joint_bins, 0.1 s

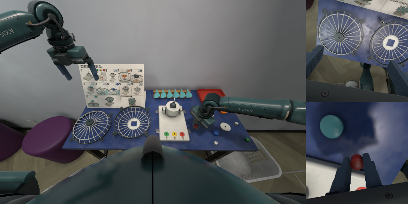R joints 74 55 -103 108 -108 69 -63, 399 -252 855, -1 0 -100, -87 -50 0, 21. L joints 103 54 -90 90 -82 101 -144, 490 309 1127, -1 1 -100, -1 -100 -1, 110. Torso joints 461. Base. Head 0 48. Camera 108 -1 1387, 67 0 -74, 0 -100 0

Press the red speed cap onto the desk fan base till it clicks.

133 123 129 138 129 135 142 0 128 128 128 128 128 128 128 255 128 128 128 128 128 128
